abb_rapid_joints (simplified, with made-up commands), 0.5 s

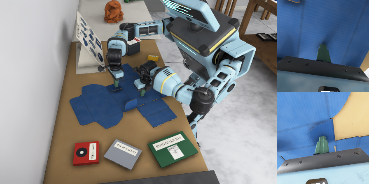R joints 121 19 -86 75 87 -93 55, 599 -92 25, 0 -1 -100, 2 -100 1, 0. L joints 115 26 -82 103 86 -84 -13, 496 40 17, 1 -21 -98, -100 -2 -1, 0. Torso joints 302. Base. Camera 992 829 841, -39 -65 -66, -87 49 3
T_ROB_R: MoveAbsJ [120.9,18.6,-86.0,75.2,86.5,-92.8,55.4], v10, fine, tool0;
T_ROB_R: g_MoveTo 0.0;
T_ROB_L: MoveAbsJ [115.2,26.3,-82.3,102.7,85.9,-83.6,-13.2], v10, fine, tool0;
T_ROB_L: g_MoveTo 0.0;
Set_torso [302.2];
Set_base [0.0,0.0,0.0];

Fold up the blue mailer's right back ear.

T_ROB_R: MoveAbsJ [125.9,16.6,-83.3,64.5,92.5,-101.5,47.7], v150, fine, tool0;
T_ROB_R: g_MoveTo 33.5;
T_ROB_L: MoveAbsJ [114.1,26.1,-82.9,102.3,85.2,-82.7,-13.4], v10, fine, tool0;
T_ROB_L: g_MoveTo 0.3;
Set_torso [305.1];
Set_base [0.0,0.1,0.0];
